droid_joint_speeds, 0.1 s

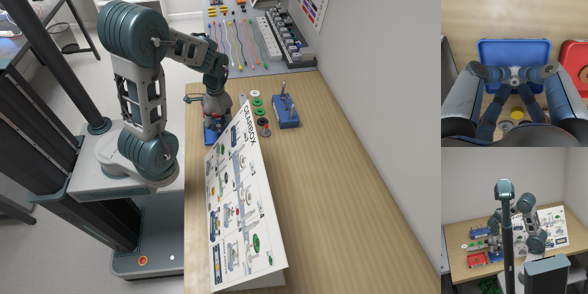R joints 33 -84 8 129 0 43 6, 383 136 901, 0 0 -100, 71 71 0, 23, tips 0 -21 157, 21 0 158, 0 21 158, -21 0 158. Torso joints 581. Base. Camera 372 -467 1553, 1 61 -80, 99 -9 -5

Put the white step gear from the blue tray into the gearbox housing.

[-0.16, 0.49, 0.23, -0.64, 0.00, 0.41, -0.33, 0.95, 0.000, 0.000, 0.000, 0.000, 0.000, 0.000, 0.000, 0.000, 0.000, 0.000, 0.000, 0.000, 0.000, 0.000, 0.000, 0.00]
